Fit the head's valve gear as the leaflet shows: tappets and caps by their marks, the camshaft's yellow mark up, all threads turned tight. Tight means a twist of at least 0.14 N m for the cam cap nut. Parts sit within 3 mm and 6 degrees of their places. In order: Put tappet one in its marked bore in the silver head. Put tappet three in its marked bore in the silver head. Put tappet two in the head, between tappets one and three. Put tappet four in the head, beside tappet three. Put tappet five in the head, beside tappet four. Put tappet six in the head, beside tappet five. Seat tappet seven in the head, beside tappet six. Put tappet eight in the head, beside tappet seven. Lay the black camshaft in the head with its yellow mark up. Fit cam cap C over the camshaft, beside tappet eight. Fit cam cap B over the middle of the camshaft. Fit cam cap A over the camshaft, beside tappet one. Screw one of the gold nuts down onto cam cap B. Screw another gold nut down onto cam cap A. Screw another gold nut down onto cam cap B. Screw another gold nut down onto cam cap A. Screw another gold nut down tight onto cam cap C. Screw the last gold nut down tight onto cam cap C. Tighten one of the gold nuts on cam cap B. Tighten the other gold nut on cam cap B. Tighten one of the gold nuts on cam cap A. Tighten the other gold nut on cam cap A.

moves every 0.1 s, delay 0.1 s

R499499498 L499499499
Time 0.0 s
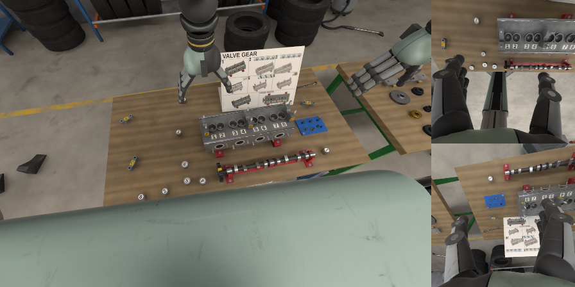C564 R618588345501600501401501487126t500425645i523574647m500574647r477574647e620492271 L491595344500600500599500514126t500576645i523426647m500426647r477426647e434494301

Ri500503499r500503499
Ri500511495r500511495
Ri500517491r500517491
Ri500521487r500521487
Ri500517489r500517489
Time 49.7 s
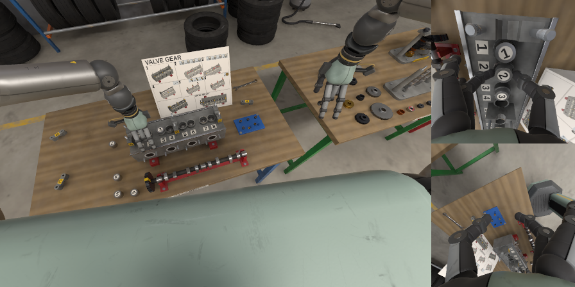C564 R595617360500600500496500400041t500469645i523603629m500529647r477602629e628529297 L422659344500600500470500595031t500526645i523421645m500477646r477421645e381549295

Lm500499500
Lt500504500m500496500
hold
Li500494497m500496500r500494497
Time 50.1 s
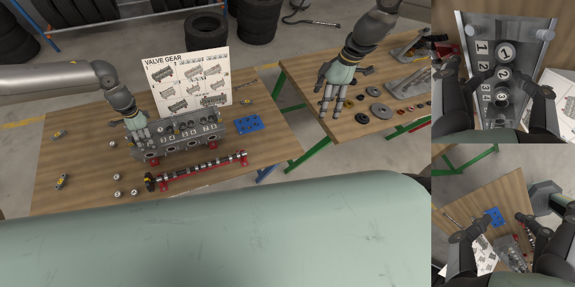C564 R595617360500600500496500400041t500469645i523602629m500529647r477602629e628529297 L422659344500600500470500595035t500528645i523421645m500475646r477421645e381549295

Li500486492r500486492
Lt500501500i500486492m500498500r500483489
Lt500501500i500487491r500484489
Li500490492r500489491
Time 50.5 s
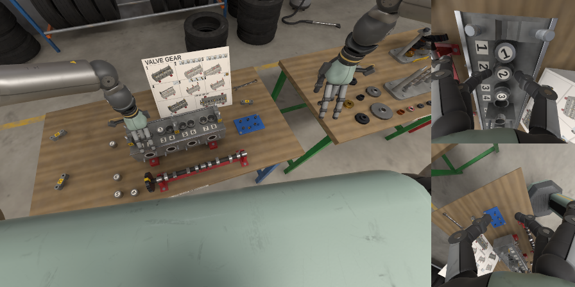C564 R595617360500600500496500400041t500469645i523602629m500529647r477602629e628529297 L422659344500600500470500595040t500530645i523409638m500472646r477408637e381549295

Li500491493r500493494
Li500493494r500496497
Lr500497498
hold
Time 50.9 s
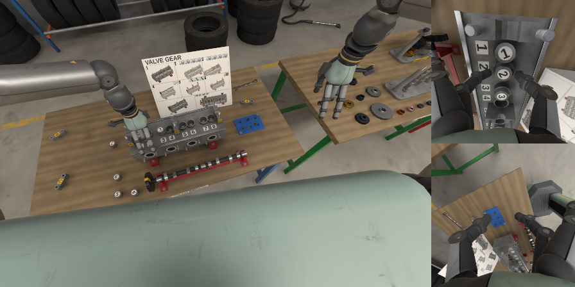C564 R595617360500600500496500400041t500469645i523603629m500529647r477602629e628529297 L422659344500600500470500595041t500530645i523398630m500472646r477398630e381549295

L499494498i500497497
L499484496i500496496
L497475489t500504500i500496496m500496500
L494471476
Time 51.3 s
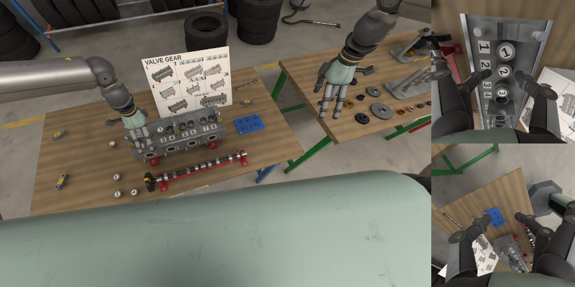C564 R595617360500600500496500400041t500469645i523602629m500529647r477602629e628529296 L422654343500600500470500595041t500530645i523401632m500471646r477397629e380548294

L491471465
L489474458e477485471
L489483455499499500500
L489496453i500496496
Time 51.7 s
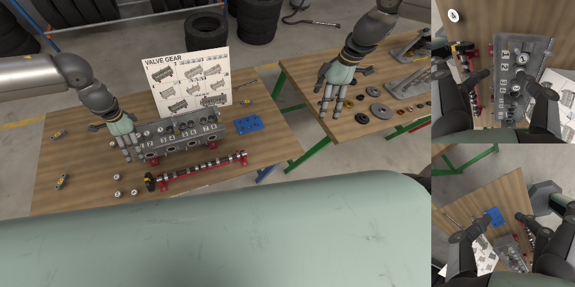C564 R595617360500600500496500400041t500469645i523603629m500529647r477602629e628529297 L418643328500600501470499595048t500534645i523401633m500468646r477397629e371542284

L489512455
L490526460
L491534463
L492536465i500496496
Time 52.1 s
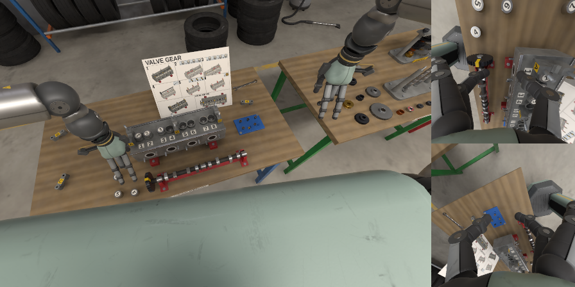C564 R595617360500600500496500400041t500469645i523602629m500529647r477602629e628529297 L414650309500600500469500595048t500534645i523402633m500468646r477397629e363545271

L492537465
L492537465
L492535466
L493532468i500496496
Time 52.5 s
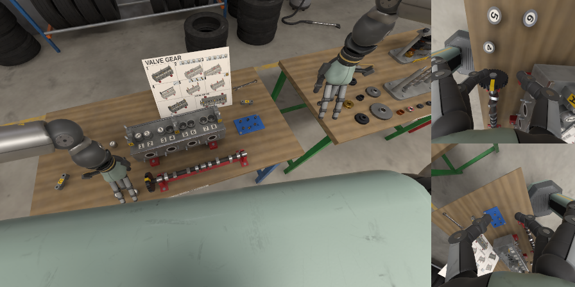C564 R595617360500600500496500400041t500469645i523602629m500529647r477602629e628529297 L411667294500600499469500595048t500534645i523402633m500468646r477397629e359553262

L494528474e496517482
L496522482e496516484
L498514490
Li500496496
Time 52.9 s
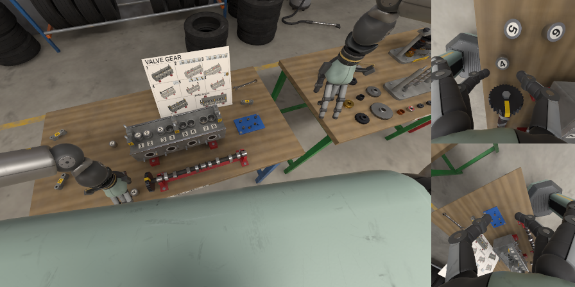C564 R595617360500600500496500400041t500469645i523603629m500529647r477602629e628529297 L408677285500600499469500595048t500534645i523402633m500468646r477397629e358560255

hold
L500499500
hold
L500503499501499499500i500496496
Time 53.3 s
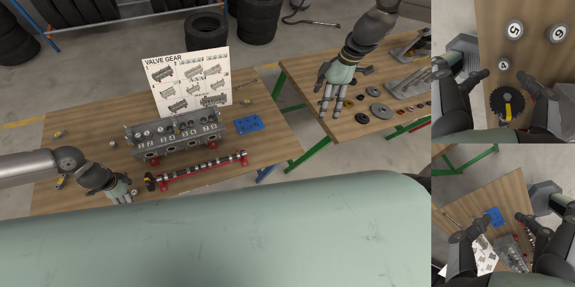C564 R595617360500600500496500400041t500469645i523603629m500529647r477602629e628529297 L408678285500600500469500595048t500534645i523402634m500468646r477397629e357561254

L500511499
L499516499
L500516500
L500515499
